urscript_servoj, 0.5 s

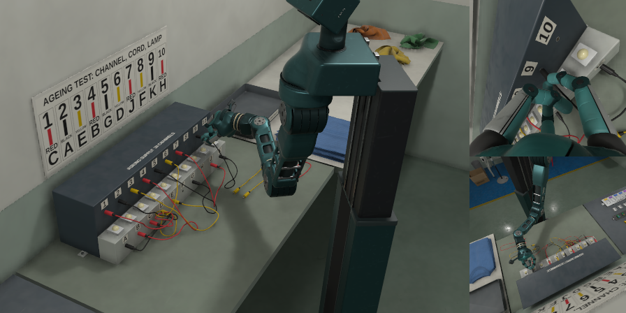R joints 83 20 85 77 -51 110, 316 -527 938, 63 -42 -65, -54 36 -76, 15, tips 0 30 107, 7 4 150, -8 5 149. Torso joints 677. Base. Camera 347 1302 2009, -6 -84 -53, -100 6 3
servoj([1.4406, 0.3409, 1.4877, 1.3366, -0.8853, 1.9218])
rq_move(229)
set_thumb([0.000, 0.030, 0.107])
set_index([0.007, 0.004, 0.150])
set_middle([-0.008, 0.005, 0.149])
set_torso([0.677])
set_base([0.000, 0.000, 0.0000])

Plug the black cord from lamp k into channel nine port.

servoj([1.4400, 0.3352, 1.4901, 1.3506, -0.8799, 1.9069])
rq_move(254)
set_thumb([0.000, 0.029, 0.105])
set_index([-0.003, -0.001, 0.144])
set_middle([0.002, 0.000, 0.143])
set_base([0.000, 0.000, 0.0004])
